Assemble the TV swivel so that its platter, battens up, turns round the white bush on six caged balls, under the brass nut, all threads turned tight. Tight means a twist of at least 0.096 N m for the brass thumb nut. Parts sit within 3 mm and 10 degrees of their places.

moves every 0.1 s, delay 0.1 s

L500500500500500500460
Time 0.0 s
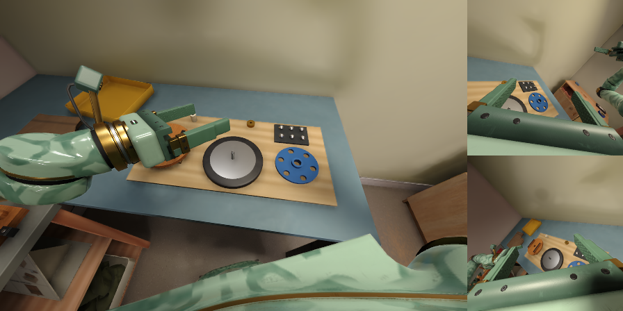C555 R565512312434538564575532558110e629557265 L487553306579516559561466428110e374548254

L497504507499499502460
R500499499 L493511518497497504460
R500499499 L489519530495496507469
L485525539494495509500
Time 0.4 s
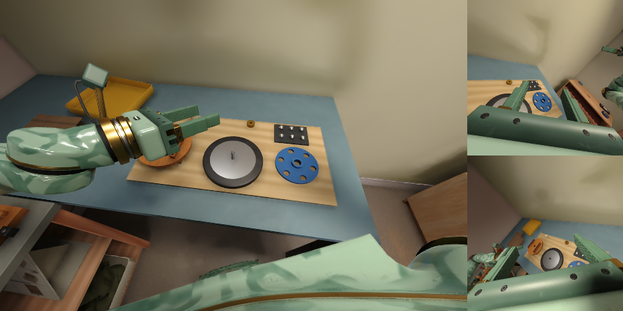C555 R565512312434538564575532558110e629557265 L485556311577521561564467431050e374546255

L483528545493494511500
L482529546492493512500
L482528545491493513500
L481528545491492513500
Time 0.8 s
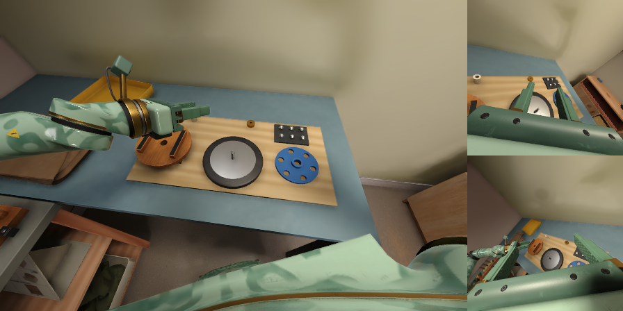C555 R565512312434538564575532558110e629557265 L478568330567539564574470440043e377538260

L481529545491492514500
L482531544491492514500
L482531543491492513500
L482531542491493512500e538483526
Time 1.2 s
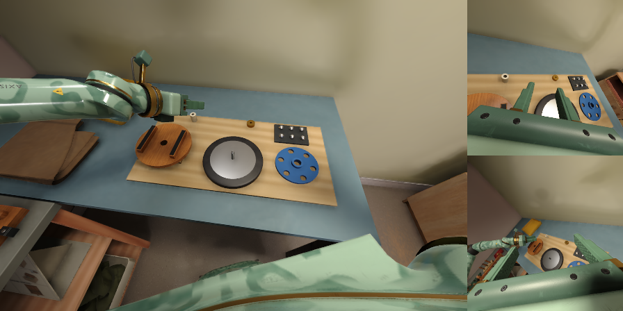C555 R565512312434538564575532558110e629557265 L471581349550559564585479452043e388526270

L482531542492493512500e539493525
L482532542493493512500e536510524
L483535540493493512500e534524522
L484539537492493512500
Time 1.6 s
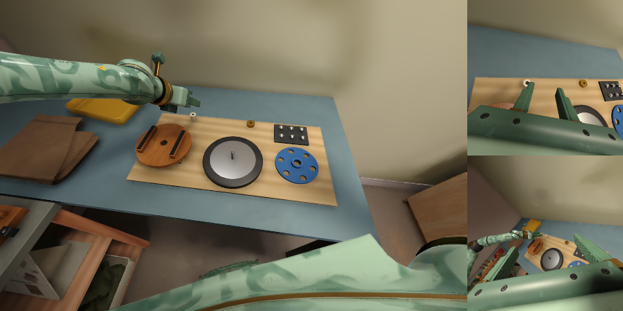C555 R565512312434538564575532558110e629557265 L463595368533573560592489463043e403523281

L488537526492494511500
L493534513493495509500
L497523504496496506500
L499511500
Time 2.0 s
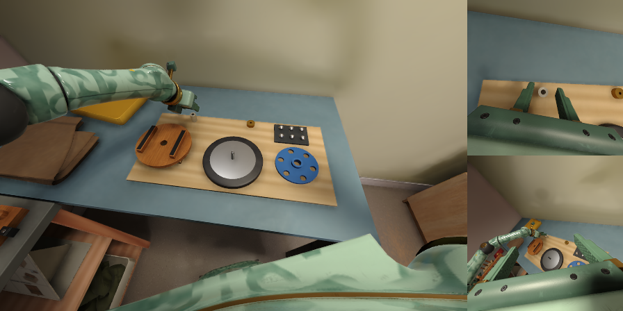C555 R565512312434538564575532558110e629557265 L458609377518583554596498471043e417536288

L500503499
hold
hold
hold
hold
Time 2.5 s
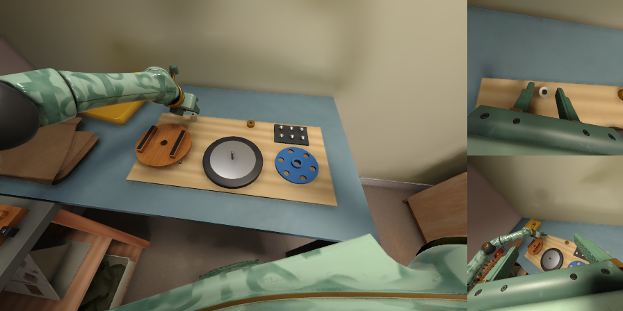C555 R565512312434538564575532558110e629557265 L458611378516583554596500472043e419538288

hold
L500499499
hold
L500499499
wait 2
L501509500
L501518500
L501520500
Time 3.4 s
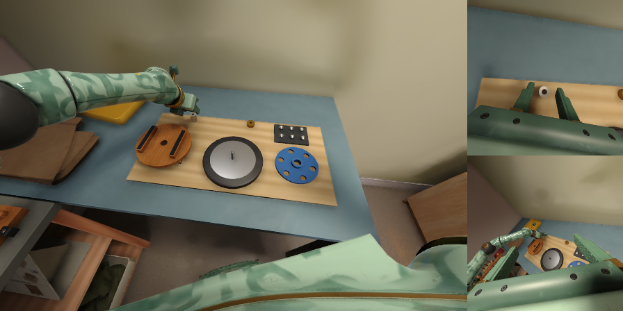C555 R565512312434538564575532558110e629557265 L458612377516583554596500472043e419539289

L500514500e505508501
L501509499e504504501
L500505500e503502501
Le501502500
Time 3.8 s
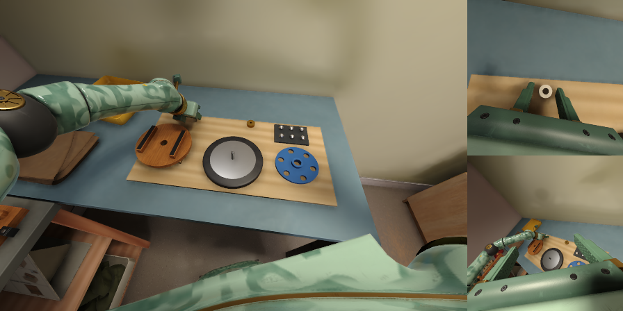C555 R565512312434538564575532558110e629557265 L459619377516583554596500472043e421543289

hold
hold
L500500499500500500475
hold
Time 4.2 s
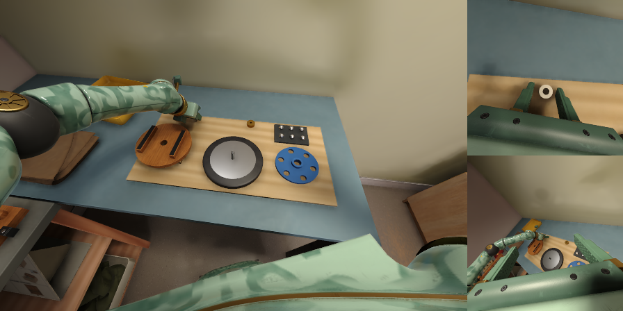C555 R565512312434538564575532558110e629557265 L459620378516583554596500472043e421543289

hold
L500499500
L500497499
L502486497500502500500
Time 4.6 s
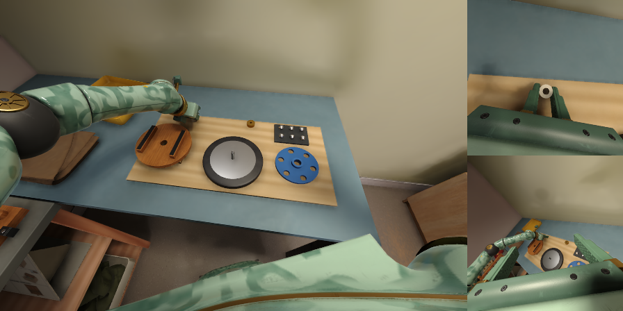C555 R565512312434538564575532558110e629557265 L459620377516583553596499472022e421543289

L506474493500505500500
L517472480500507500500
L526478466500508500500e485472495
L532484458500508500500e488475495
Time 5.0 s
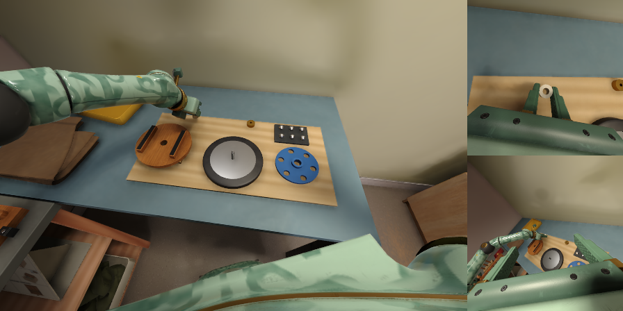C555 R565512312434538564575532558110e630557265 L463610372520583553594500465022e417536288

L534487456500508500500
L535489456499508500500
L535489456499507500500
L536489455499507500500
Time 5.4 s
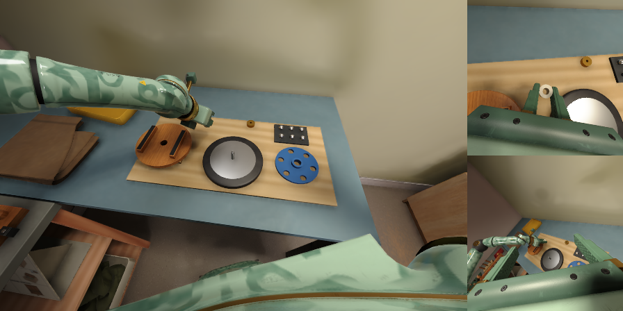C555 R565512312434538564575532558110e629557265 L477605354525583550589500455022e414526286

L535489455499508499500
L535489456499508499500
L533492458500508500500
L527500466500507500500
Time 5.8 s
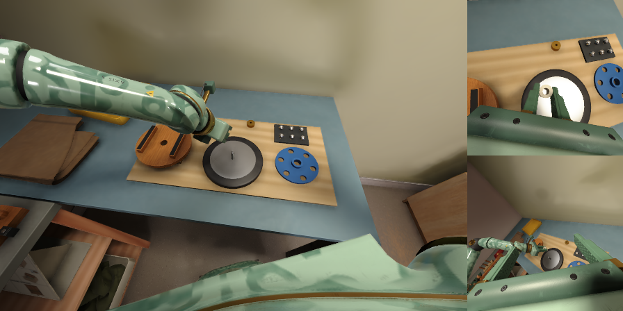C555 R565512312434538564575532558110e629557265 L492600335531583547584500446022e416521286

L518508477500505500500
L509508488499503500500
L503503496
hold
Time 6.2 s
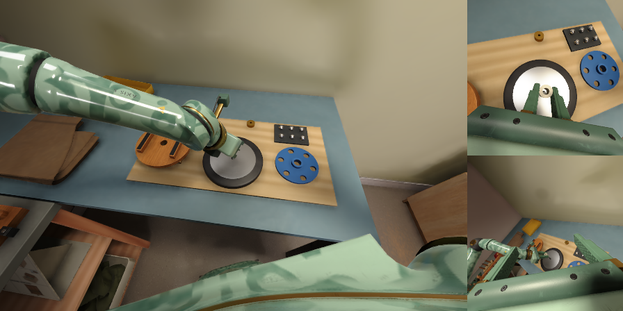C555 R565512312434538564575532558110e629557265 L498603327533583545580500440022e419521287

hold
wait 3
L500502499
L500505498
L500509498
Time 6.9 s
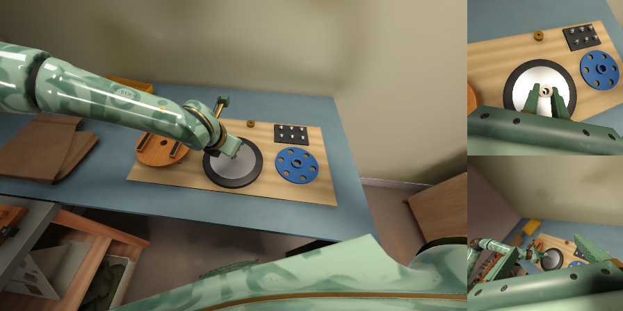C555 R565512312434538564575532558110e629557265 L498603327533583545580500440022e419521287

L500511499
L500514500
L500517500
L500520500
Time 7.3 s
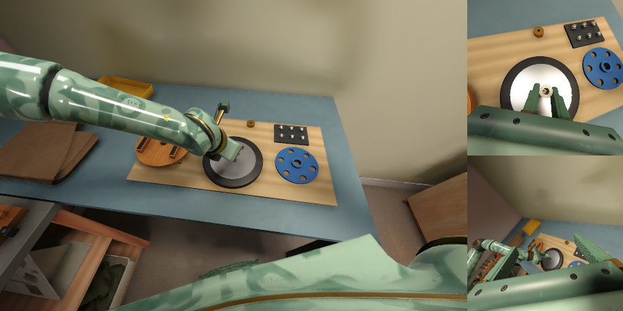C555 R565512312434538564575532558110e629557265 L498607327533583545580500440022e419525288

L500516500
L500510499
L500506499501500500513
L500503499
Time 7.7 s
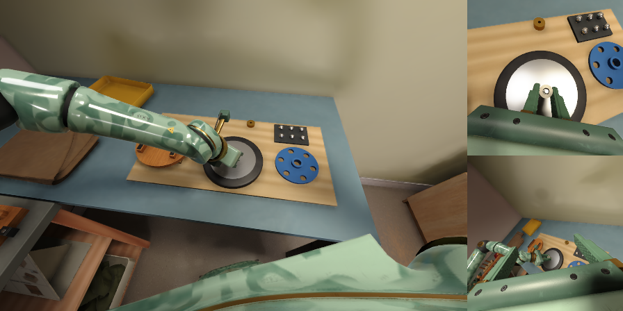C555 R565512312434538564575532558110e629557265 L498614327533583545580500440022e420531289

hold
hold
hold
hold
R497512501499499498460 L500487500499498500500
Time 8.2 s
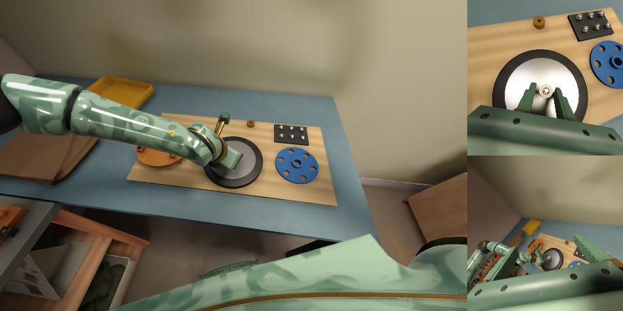C555 R565512312434538564575532558110e629557265 L498615327533583545580500440035e420532289

R495526503498497495460 L498474500499496500500
R492539505498495492462 L493462499499494500500
R490547507498495491500 L485458497498491501504
R489550507497494490500 L471464494498490501500
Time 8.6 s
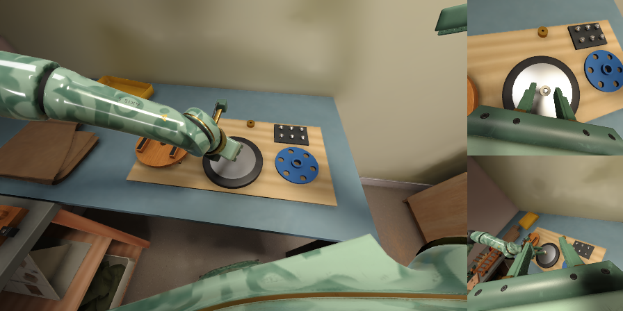C555 R563524314434545560574528561054e628562264 L496603326530583546584499446036e419524287

R490551507496494489500 L460475491498491501500
R490552507496493488500 L452483490498491501500
R490552506496493488500 L449487489498491501500
R491552506496493488500 L449489488498492501500
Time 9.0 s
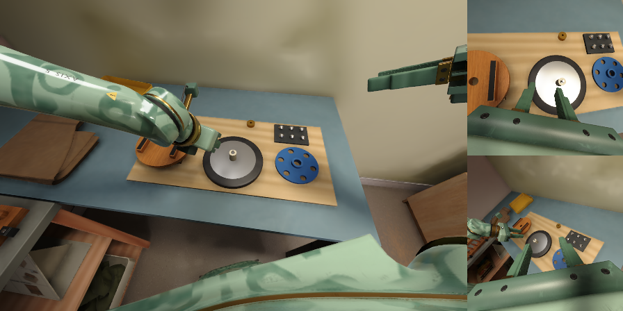C555 R558547317436558551572519567054e626571259 L479593323523585548591499458039e408512280

R491551506496493487500 L449489488498492501500
R491551506496493488500 L449489489498491501500
R491551506497494489500 L449489489498491501500
R492551506497494489500 L451489489498492501500e467499465
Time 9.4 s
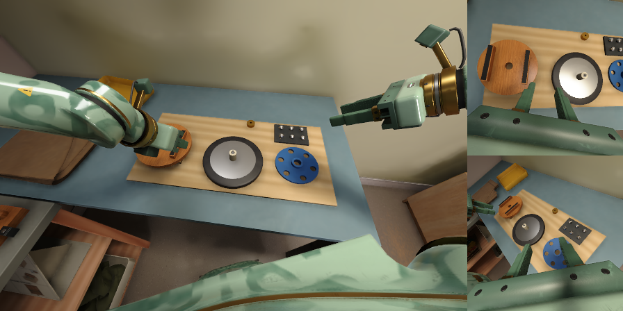C555 R554569320443571541567512574054e626572254 L458588318516586548595499469039e392508268

R492550507497494490500 L454489489499492501500e468506465
R492551507497495490500 L464493492499494501500e475508472
R492551507497495489500 L476496495499496501500e483508481
R494550507497494489500e498495517 L488498497e493505490
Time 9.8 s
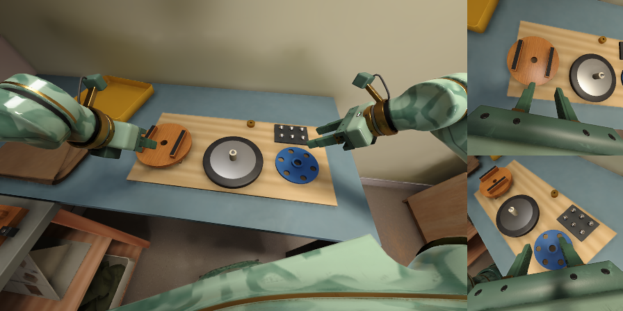C555 R551591322451581533561505579054e628569255 L442584314511587548598499478039e379509254

R495548506497494490500 Le497502497
R497540503498495492500
R500530501498497493500 L499500500
R501515500
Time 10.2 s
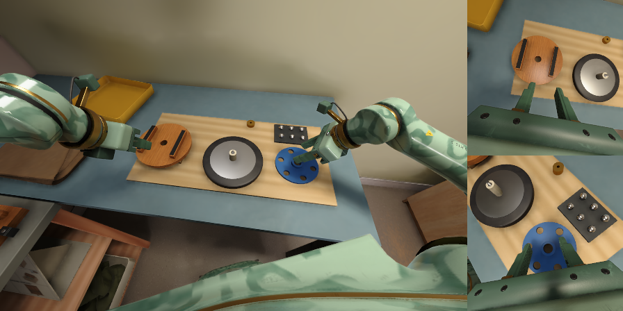C555 R549611324460588526555501584054e626570262 L440584314510587548598500479039e377510251

hold
R500500500500500500500
hold
hold
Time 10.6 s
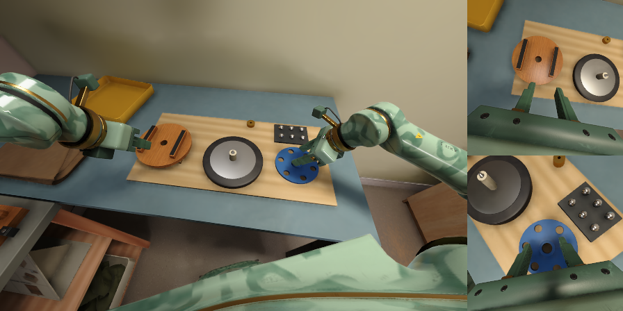C555 R549613324462589525554500584054e625570263 L439584314510587548598500479039e377510251

hold
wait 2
R501508499
R501515498499499500500
R501517498
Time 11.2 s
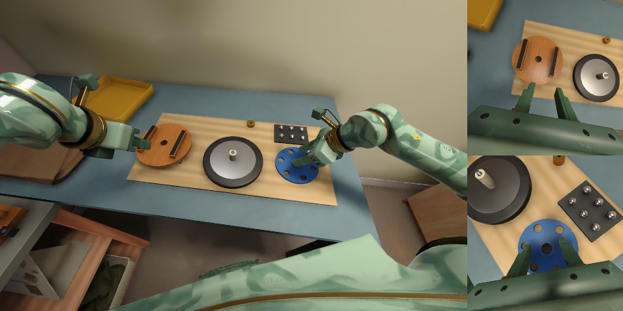C555 R549616324462589524554500584054e625571263 L439584314510587548598500479039e377510251

R501513500
R500508500
R500504499
R500502499
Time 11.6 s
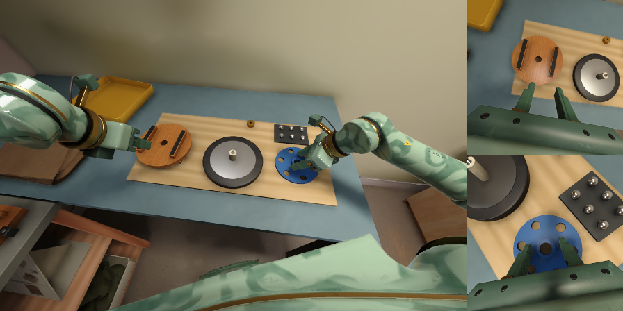C555 R549620323461589523553501585054e624573262 L439584314510587548598500479039e377510251

hold
hold
R500499500500500499476
hold
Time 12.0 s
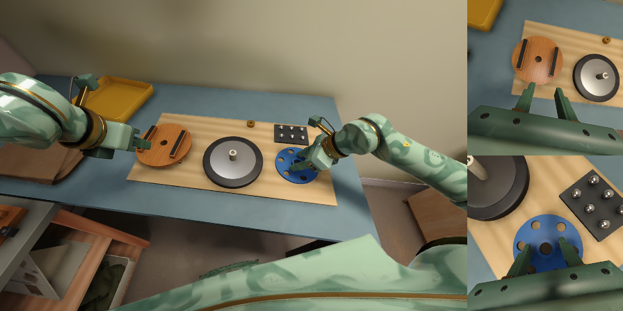C555 R549621323462589523553501585053e624573261 L439584314510587548598500479039e377510251

hold
hold
R500497500
R500486500501499500494
R497473499501498500500
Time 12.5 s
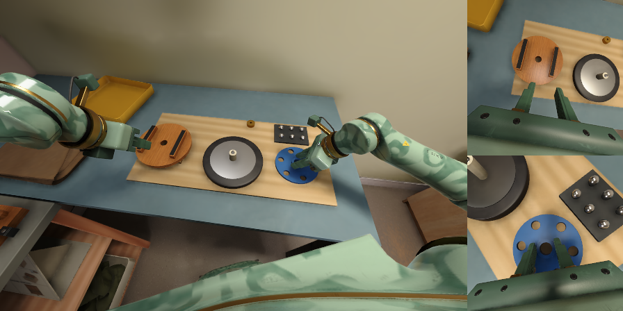C555 R549621323462590523553501585035e624573262 L439584314510587548598500479039e377510251

R483466499500496500500
R468467501500495500500
R456474503500495501500 L500500500
R450481503500496501500e463523541
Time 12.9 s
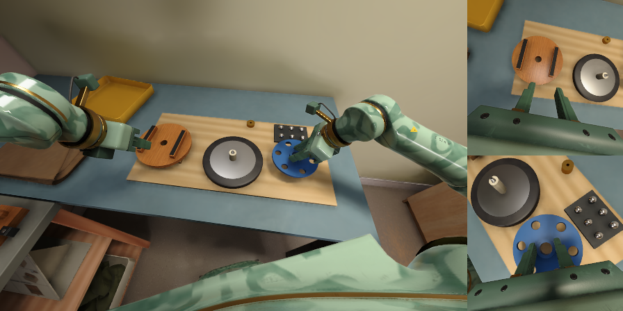C555 R543609324461590522549500587035e622571270 L439584314510587548598500480039e377510251

R447484502500496501500
R447485502500495501500
R447485503500495501500
R447485503501496501500e460492540
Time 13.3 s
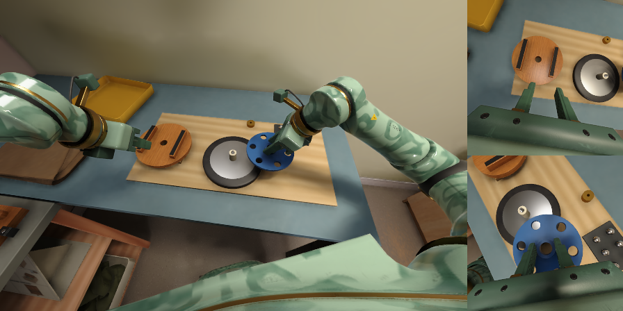C555 R521602325460590519543501590035e605579287 L439584314510587548598500480039e377510251

R448489502501495501500e464483538
R453495502500495501500e466485530
R469508501500496501500
R486518500500497501500
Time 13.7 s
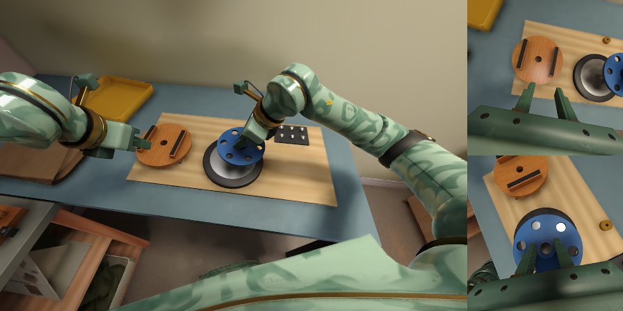C555 R500598326459590516537500593035e589574303 L439584314510587548598500480039e377510251

R497519499
R501512500
R501505499
hold
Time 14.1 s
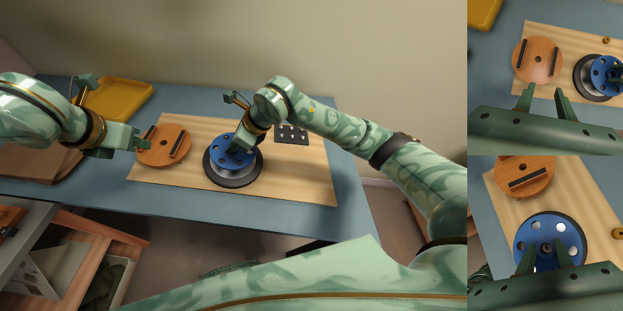C555 R496605326457589515534501594035e586578302 L439584314510587548598500479039e377510251

hold
hold
R500499500
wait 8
R501501500
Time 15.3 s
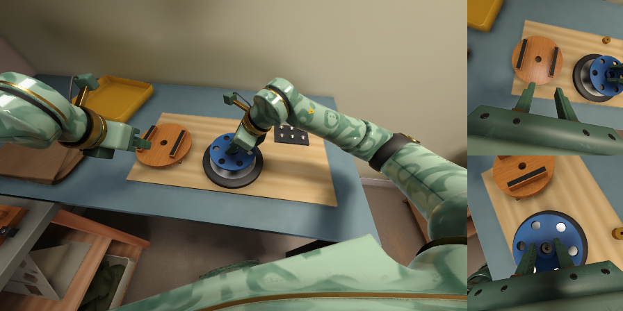C555 R496606326457589515535501594035e586578302 L439584314510587548598500479039e377510251

R501503500
R500504500
R500504499
R500505499
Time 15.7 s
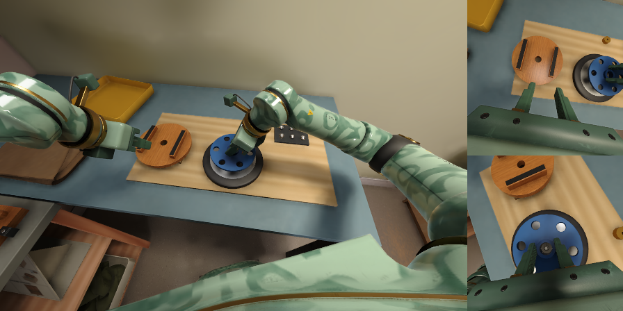C555 R496607326457589515535501594035e586578301 L439584314510587548598500479039e377510251

R501505499
R500505500
R500504500
R500504499
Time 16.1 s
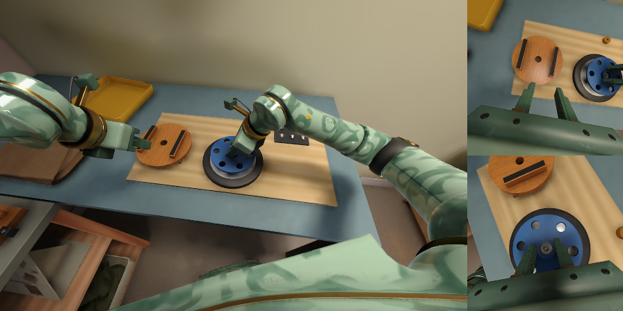C555 R496610326457589515535501594035e587579300 L439584314510587548598500479039e377510251

R501505499
R501505499
R500504500
R500504500
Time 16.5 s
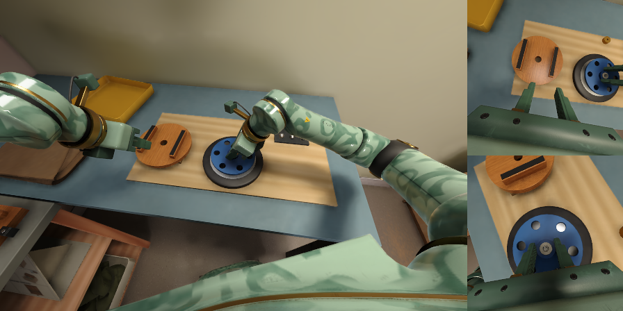C555 R496612326457589515535501594035e587581299 L439584314510587548598500479039e377510251

R500505499
R500505499
R500505500500500500513
R500503500
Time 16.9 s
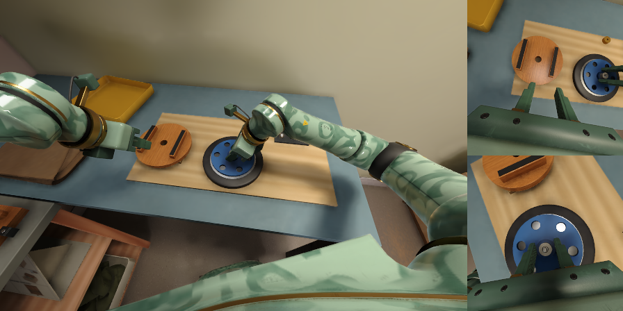C555 R496615326457589515534501594035e587582299 L439584314510587548598500479039e377510251

hold
hold
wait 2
R500487499
R502475500
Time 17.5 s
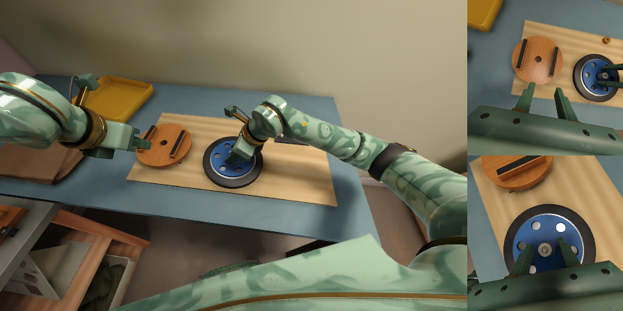C555 R496615326457589515534501594048e587582298 L439584314510587548598500479039e377510251

R511468506
R521470512501499501479
R532483518
R540499522
